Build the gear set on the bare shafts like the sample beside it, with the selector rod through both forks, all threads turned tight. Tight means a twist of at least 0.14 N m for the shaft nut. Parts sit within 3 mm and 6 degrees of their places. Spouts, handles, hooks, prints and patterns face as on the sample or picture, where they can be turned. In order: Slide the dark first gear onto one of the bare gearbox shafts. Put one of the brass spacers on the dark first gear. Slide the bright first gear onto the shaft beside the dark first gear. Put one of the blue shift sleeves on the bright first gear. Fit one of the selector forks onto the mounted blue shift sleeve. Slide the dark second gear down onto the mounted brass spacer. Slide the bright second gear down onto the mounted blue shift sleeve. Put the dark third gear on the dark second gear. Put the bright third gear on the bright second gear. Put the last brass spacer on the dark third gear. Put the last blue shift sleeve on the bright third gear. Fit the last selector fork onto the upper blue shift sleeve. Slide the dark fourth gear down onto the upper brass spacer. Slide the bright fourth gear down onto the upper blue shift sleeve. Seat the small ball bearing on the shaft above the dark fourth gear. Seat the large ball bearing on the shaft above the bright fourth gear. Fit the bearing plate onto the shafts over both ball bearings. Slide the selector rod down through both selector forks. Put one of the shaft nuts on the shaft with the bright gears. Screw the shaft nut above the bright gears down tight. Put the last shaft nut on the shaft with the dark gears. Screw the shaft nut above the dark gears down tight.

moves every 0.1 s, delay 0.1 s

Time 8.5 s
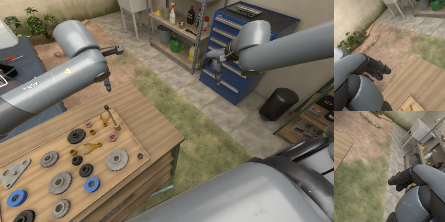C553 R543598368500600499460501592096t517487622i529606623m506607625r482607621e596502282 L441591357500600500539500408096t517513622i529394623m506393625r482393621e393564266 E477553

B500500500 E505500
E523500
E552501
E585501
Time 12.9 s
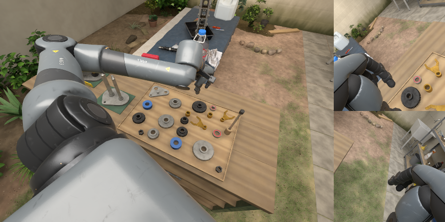C554 R642597246499600500568501573096t517487622i529606623m506607625r482607621e585501163 L535611360501600500433501426023t517481623i526426625m506456575r487460566e427558337 E543554

L488523500496484497500
L490521500497483496500
L492520500497483496500
L492520500497483496500e499513496
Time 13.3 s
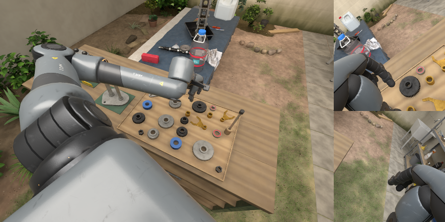C554 R642597246499600500568501573096t517487622i529606623m506607625r482607621e585501163 L530621360507600496452500413024t517482623i526426625m506456575r487460567e424562334 E543554

L493519500498483495500
L493519500498483495500
L493519499498483495500
L494520499499483495500
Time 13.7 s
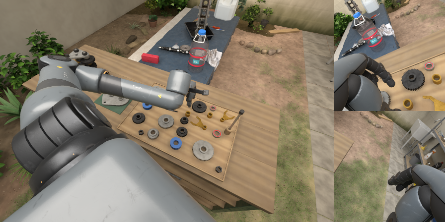C554 R642598246499600500568501573096t517487622i529606623m506607625r482607621e585502163 L527631360517598495479498402024t517482623i526426625m506456575r487460567e423571331 E543554

L495520499499483495500
L495520498499483495500
L495520498499483495500
L495520499500483495500e504519491
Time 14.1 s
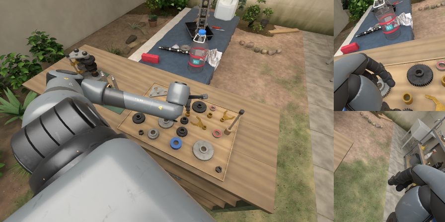C554 R642598246499600500568501573096t517487622i529606623m506607625r482607621e585502163 L525639360525597498502497400024t517482623i526426625m506456575r487460567e423579328 E543554

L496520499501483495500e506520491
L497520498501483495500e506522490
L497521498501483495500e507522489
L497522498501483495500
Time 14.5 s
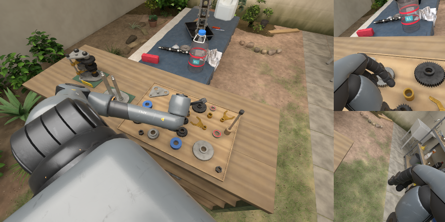C554 R642598246499600500568501573096t517487622i529606623m506607625r482607621e585502163 L523648359532595506528496404024t517482623i526426625m506456575r487460567e426588323 E543554

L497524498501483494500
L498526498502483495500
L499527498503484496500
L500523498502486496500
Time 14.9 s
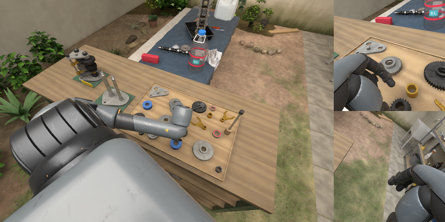C554 R642598246499600500568501573096t517487622i529606623m506607625r482607621e585502163 L522659359537591517552495415024t517482623i526426625m506456575r487460567e430598317 E543554

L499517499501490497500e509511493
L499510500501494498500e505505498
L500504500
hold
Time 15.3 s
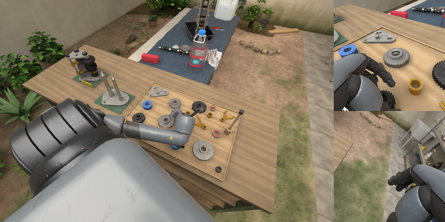C554 R642598246499600500568501573096t517487622i529606623m506607625r482607621e585502163 L522666359538589525564494424024t517482623i526426625m506456575r487460567e434604314 E543554

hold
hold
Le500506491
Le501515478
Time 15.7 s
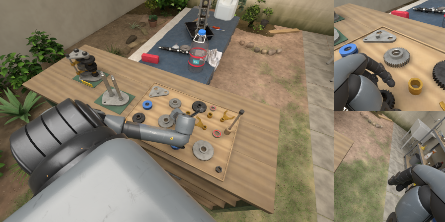C554 R642598246499600500568501573096t517487622i529606623m506607625r482607621e585502163 L522667359538589525565494424024t517482623i526426625m506456575r487460567e434605312 E543554

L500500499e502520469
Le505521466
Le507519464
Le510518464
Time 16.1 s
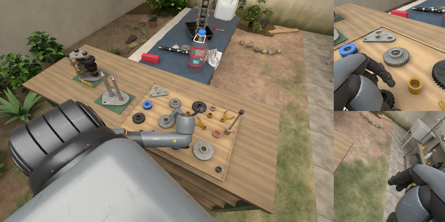C554 R642598246499600500568501573096t517487622i529606623m506607625r482607621e585502163 L522667359538589525565494424024t517482623i526426625m506456575r487460567e436614298 E543554

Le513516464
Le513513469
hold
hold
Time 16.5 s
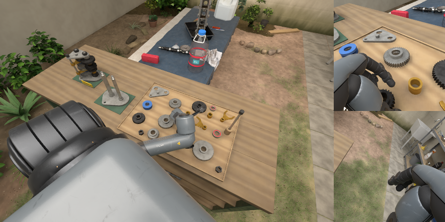C554 R642598246499600500568501573096t517487622i529606623m506607625r482607621e585502163 L522667359538589525565494424024t517482623i526426625m506456575r487460567e441619286 E543554

hold
L493496500500497500500t500502500i500498500
L486492498500493500500t500508500i501492500
L484493497500492500500
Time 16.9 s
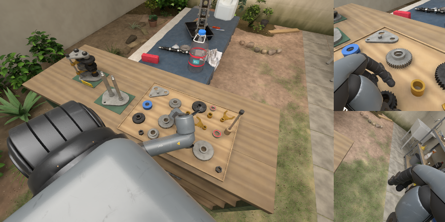C554 R642598245499600499568501573096t517487622i529606623m506607625r482607621e585502163 L520665359537589526567494426026t517483623i526425625m506456575r487460567e440619285 E543554

L487496498500494500500
L492499499500496500500
hold
L500500500
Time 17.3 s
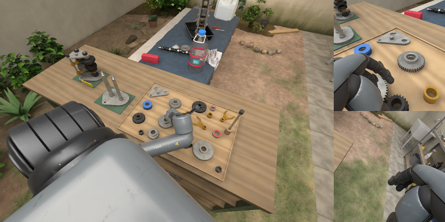C554 R642598246499600500568501573096t517487622i529606623m506607625r482607621e585502163 L515664358535589529573494432036t517489623i527418625m506456575r487460567e439619283 E543554

hold
L500501500
L500507499
L501514499
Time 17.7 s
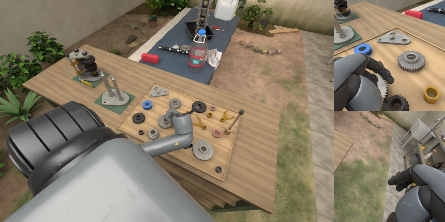C554 R642598246499600500568501573096t517487622i529606623m506607625r482607621e585502163 L515664358535589529573494432036t517490623i527418625m506456575r487460567e439619283 E543554

L500518500
L500517501
L500513500
L500508500
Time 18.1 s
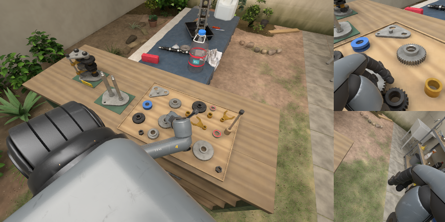C554 R642598246499600500568501573096t517487622i529606623m506607625r482607621e585502163 L515672358535589529573494432036t517490623i527418625m506456575r487460567e440619282 E543554

L500504500
hold
hold
Lt500496500i500502500
Lt500491500i499508500
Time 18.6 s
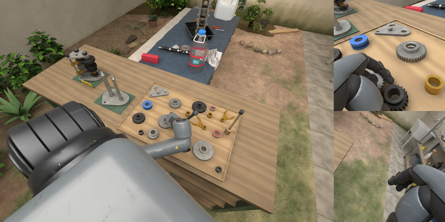C554 R642598246499600500568501573096t517487622i529606623m506607625r482607621e585502163 L515673358535589529573494432036t517490623i527418625m506456575r487460567e440620282 E543554

Lt500487500i499512500
Lt500489500i499512500
Lt500500501i499506500
Lt501495499i499509498m500500499r500500499
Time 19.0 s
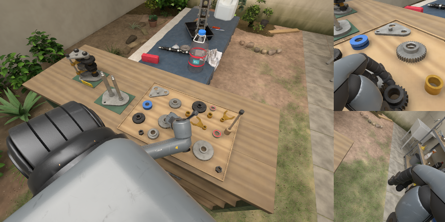C554 R642598246499600500568501573096t517487622i529606623m506607625r482607621e585502163 L515673358535589529573494432023t516481624i526427626m506456575r487460567e440620282 E543554

Lt502484496i499518494m500500497r500500497
Lt503474493i498525491
L500498500i498523492m500500497r500500497
L500488500t504473493i498525492m500500497r500500497
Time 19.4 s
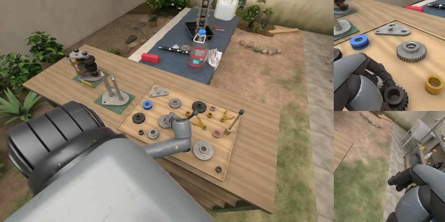C554 R642598246499600500568501573096t517487622i529606623m506607625r482607621e585502163 L515673358535589529573494432022t515481623i526429625m506456572r487460564e440620282 E543554

L499477500m500500497r500500497
L496466504500499500500m500500497r500500497e496498504
L493459508500498500500e496497507
L486458515500496500500m500500497r500499497e496497507
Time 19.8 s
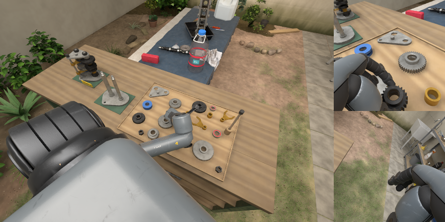C554 R642598246499600500568501573096t517487622i529606623m506607625r482607621e585502163 L514659360534589530574494433021t514480623i526429625m506456568r487460560e438619283 E543554

L478460522500495500500e496497508
L472464525500494500500m500500497r500499498e493496509
L467467526500494500500
L464470527501494501500t507474493m500499498r500499499
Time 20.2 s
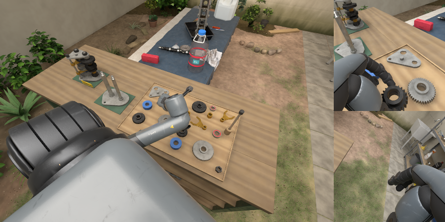C554 R642598246499600500568501573096t517487622i529606623m506607625r482607621e585502163 L504645369532589532579493439021t514480623i526429625m506456565r487459558e436618286 E543554

L462474527501494501500
L461476526500494500500e488493508
L459477525500494500500e487492508
L457479524500494500500e488492506
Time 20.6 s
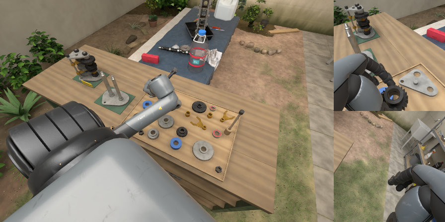C554 R642598246499600500568501573096t517487622i529606623m506607625r482607621e585502163 L487633381530589535584493446022t516480623i526429625m506455564r487458557e432615289 E543554

L456480523500494501500e488493505
L455480521500494501500e488493505
L455482520501494500500e488493504
L453483520501494500500e488492504
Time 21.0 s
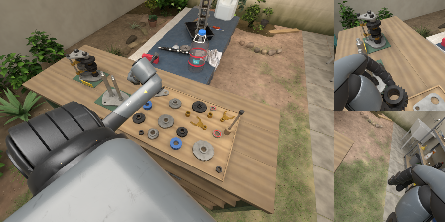C554 R642598245499600500568501573096t517487622i529606623m506607625r482607621e585502163 L464624392526589537589493454022t516480623i526429625m506455564r487458557e426611292 E543554

L453485518500495501500e489492504
L451486516500494501500e489492503
L451488514500494500500e490492502
L451491512501494500500e490492500
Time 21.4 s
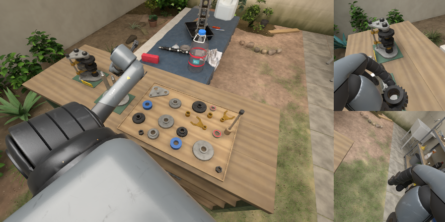C554 R642598245499600500568501573096t517487622i529606623m506607625r482607621e585502163 L446618399523589539592494461022t516480623i526429625m506455564r487458557e422608293 E543554

L455495509501495501500e490493498
L465502506500497501500
L478508503500498500500
L490506500
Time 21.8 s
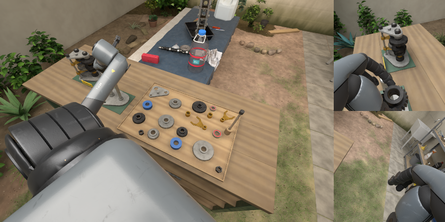C554 R642598246499600500568501573096t517487622i529606623m506607625r482607621e585502163 L428618403520589540594494466022t516480623i526429625m506455564r487458557e418605293 E543554

hold
hold
hold
L501500500
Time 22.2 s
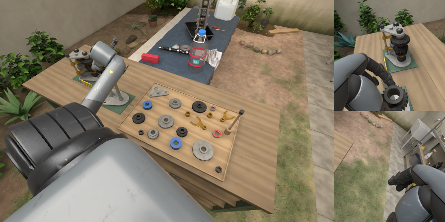C554 R642598246499600500568501573096t517487622i529606623m506607625r482607621e585502163 L426619403520589541594494467022t516480623i526429625m506455564r487458557e418605291 E543554

hold
L498502498
L495507495
L494512494
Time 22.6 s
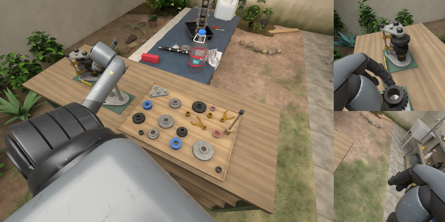C554 R642598245499600499568501573096t517487622i529606623m506607625r482607621e585502163 L426620402520589541594494467022t516480623i526429625m506455564r487458557e418606291 E543554

L496514497
L499514499
L500516499
L499521501e500501495
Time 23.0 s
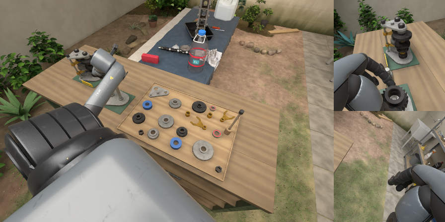C554 R642598246499600500568501573096t517487622i529606623m506607625r482607621e585502163 L425627401520589541594494467022t516481623i526429625m506455564r487458557e418607288 E543554

L500522501e500501495
L499531500e503504494
L499541502e506506494
L499545502e507507494
